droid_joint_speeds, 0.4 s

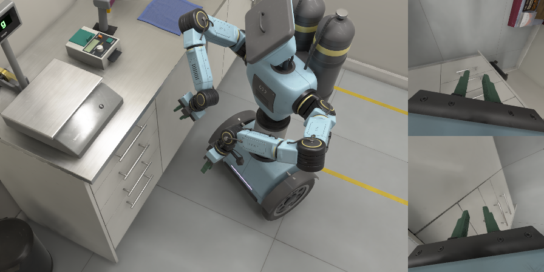R joints 134 12 -130 113 -80 82 -113, 422 -159 597, 30 -52 -80, -18 79 -58, 32. L joints 123 35 -121 116 84 -56 3, 477 120 580, 43 -13 -89, 89 22 40, 30. Torso joints 7. Camera 1038 831 2090, -35 -46 -82, -82 58 3

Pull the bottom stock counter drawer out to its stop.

[-0.72, -0.51, -0.09, -0.37, -0.61, 0.31, 0.37, 0.71, -0.24, 0.11, -0.20, 0.06, -0.57, 0.34, -0.27, 0.73, -0.003]
